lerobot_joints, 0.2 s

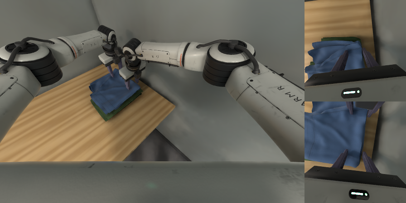R joints 88 -9 -103 50 -90 62 15, 584 120 876, 25 19 -95, 73 -69 5, 59. L joints 87 12 -103 33 -93 72 71, 697 241 873, 22 15 -96, 73 -68 5, 58. Torso joints 366. Base. Head 0 55. Camera 142 0 1324, 57 0 -82, 0 -100 0
{"right_j1.pos": 88.3, "right_j2.pos": -9.2, "right_j3.pos": -103.2, "right_j4.pos": 50.4, "right_j5.pos": -90.4, "right_j6.pos": 62.2, "right_j7.pos": 14.6, "right_grip.pos": 46, "left_j1.pos": 87.2, "left_j2.pos": 12.0, "left_j3.pos": -103.5, "left_j4.pos": 33.1, "left_j5.pos": -92.9, "left_j6.pos": 71.8, "left_j7.pos": 70.8, "left_grip.pos": 46, "t1.pos": 365.8, "forward.pos": 0.0, "left.pos": 0.0, "turn_left.pos": 0.0, "pan.pos": 0.0, "tilt.pos": 55.1}

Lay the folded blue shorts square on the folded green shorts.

{"right_j1.pos": 88.8, "right_j2.pos": -9.6, "right_j3.pos": -104.1, "right_j4.pos": 50.7, "right_j5.pos": -91.4, "right_j6.pos": 62.3, "right_j7.pos": 15.5, "right_grip.pos": 49, "left_j1.pos": 87.3, "left_j2.pos": 13.6, "left_j3.pos": -103.3, "left_j4.pos": 36.0, "left_j5.pos": -93.4, "left_j6.pos": 70.0, "left_j7.pos": 72.6, "left_grip.pos": 49, "t1.pos": 365.8, "forward.pos": -0.2, "left.pos": 0.0, "turn_left.pos": 0.0, "pan.pos": 0.0, "tilt.pos": 55.0}
